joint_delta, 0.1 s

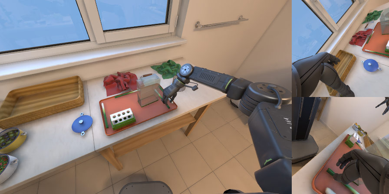R joints 82 37 -96 69 126 -75 -89, 537 -157 48, 0 0 -100, -38 92 0, 20, tips 12 23 104, 20 55 105, 5 56 105, -8 34 55, -18 33 50. L joints 58 121 -32 121 111 -69 13, 337 433 334, 0 0 -100, -100 0 0, 81, tips 13 10 103, 18 -89 104, 3 -90 105, -11 -90 102, -24 -88 86. Torso joints 704. Base. Head -3 47. Camera 133 -3 534, 68 -3 -73, -5 -100 0

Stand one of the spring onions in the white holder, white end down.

R503499494500503502499501t500500500i500500500m500500500r500500500l500500499 L500500499500500501500500 B500500500
